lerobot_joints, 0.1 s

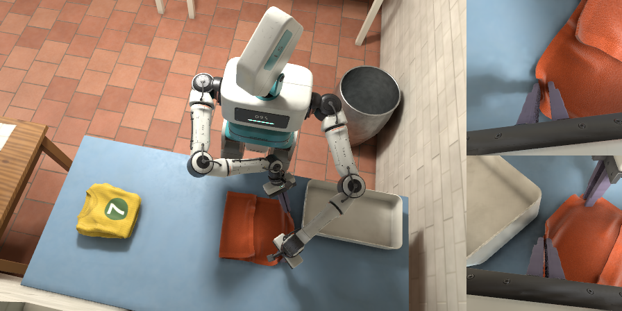R joints 83 -6 -111 104 40 -65 92, 367 177 60, 43 39 -82, 60 -80 -7, 4. L joints 75 28 -90 67 -100 75 -5, 570 185 16, 4 -4 -100, -71 -71 0, 18. Torso joints 387. Base. Camera 806 9 1536, -40 -7 -91, -19 98 1
{"right_j1.pos": 82.8, "right_j2.pos": -5.8, "right_j3.pos": -111.0, "right_j4.pos": 104.4, "right_j5.pos": 40.5, "right_j6.pos": -64.9, "right_j7.pos": 91.7, "right_grip.pos": 3, "left_j1.pos": 74.6, "left_j2.pos": 28.0, "left_j3.pos": -89.6, "left_j4.pos": 67.3, "left_j5.pos": -100.0, "left_j6.pos": 75.3, "left_j7.pos": -4.9, "left_grip.pos": 14, "t1.pos": 387.3, "forward.pos": 0.0, "left.pos": 0.0, "turn_left.pos": 0.0}

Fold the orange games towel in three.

{"right_j1.pos": 82.8, "right_j2.pos": -5.7, "right_j3.pos": -111.0, "right_j4.pos": 104.4, "right_j5.pos": 40.6, "right_j6.pos": -64.8, "right_j7.pos": 91.7, "right_grip.pos": 0, "left_j1.pos": 74.2, "left_j2.pos": 28.0, "left_j3.pos": -89.8, "left_j4.pos": 67.7, "left_j5.pos": -100.0, "left_j6.pos": 75.1, "left_j7.pos": -4.4, "left_grip.pos": 10, "t1.pos": 387.0, "forward.pos": -0.1, "left.pos": 0.0, "turn_left.pos": 0.0}
